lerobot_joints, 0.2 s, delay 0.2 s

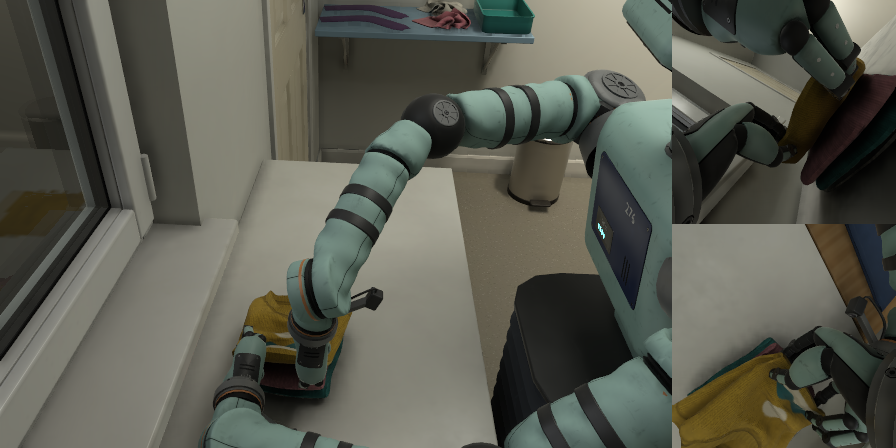R joints 111 3 -111 54 133 -79 -1, 509 63 877, 13 -70 -70, 7 71 -70, 3, tips 14 32 104, 18 48 105, 4 48 104. L joints 50 18 -9 53 130 -84 -75, 605 58 877, 26 -69 -68, 7 71 -70, 4, tips 13 -33 103, 17 -50 105, 4 -49 104. Torso joints 231. Base. Camera 434 647 1542, 6 -81 -58, -100 -8 1
{"right_j1.pos": 111.1, "right_j2.pos": 2.5, "right_j3.pos": -111.2, "right_j4.pos": 54.1, "right_j5.pos": 133.0, "right_j6.pos": -78.6, "right_j7.pos": -0.7, "right_grip.pos": 4, "right_thumb_x.pos": 14.4, "right_thumb_y.pos": 32.4, "right_thumb_z.pos": 103.8, "right_index_x.pos": 18.1, "right_index_y.pos": 48.3, "right_index_z.pos": 104.9, "right_middle_x.pos": 3.6, "right_middle_y.pos": 48.3, "right_middle_z.pos": 104.3, "left_j1.pos": 50.0, "left_j2.pos": 18.0, "left_j3.pos": -9.2, "left_j4.pos": 53.1, "left_j5.pos": 129.6, "left_j6.pos": -84.0, "left_j7.pos": -74.8, "left_grip.pos": 4, "left_thumb_x.pos": 12.8, "left_thumb_y.pos": -33.2, "left_thumb_z.pos": 102.9, "left_index_x.pos": 17.0, "left_index_y.pos": -49.6, "left_index_z.pos": 105.0, "left_middle_x.pos": 3.7, "left_middle_y.pos": -49.2, "left_middle_z.pos": 104.4, "t1.pos": 230.7, "forward.pos": 0.0, "left.pos": 0.0, "turn_left.pos": 0.0}

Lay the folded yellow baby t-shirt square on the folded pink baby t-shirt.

{"right_j1.pos": 111.4, "right_j2.pos": 2.9, "right_j3.pos": -111.2, "right_j4.pos": 54.9, "right_j5.pos": 132.9, "right_j6.pos": -78.4, "right_j7.pos": -0.3, "right_grip.pos": 0, "right_thumb_x.pos": 14.4, "right_thumb_y.pos": 45.4, "right_thumb_z.pos": 98.5, "right_index_x.pos": 17.1, "right_index_y.pos": 38.5, "right_index_z.pos": 101.0, "right_middle_x.pos": 3.6, "right_middle_y.pos": 44.3, "right_middle_z.pos": 102.8, "left_j1.pos": 49.9, "left_j2.pos": 18.0, "left_j3.pos": -9.3, "left_j4.pos": 53.3, "left_j5.pos": 129.5, "left_j6.pos": -83.9, "left_j7.pos": -74.8, "left_grip.pos": 0, "left_thumb_x.pos": 14.4, "left_thumb_y.pos": -44.3, "left_thumb_z.pos": 98.5, "left_index_x.pos": 16.8, "left_index_y.pos": -39.6, "left_index_z.pos": 101.1, "left_middle_x.pos": 3.8, "left_middle_y.pos": -44.4, "left_middle_z.pos": 102.2, "t1.pos": 230.7, "forward.pos": 0.0, "left.pos": 0.0, "turn_left.pos": 0.0}
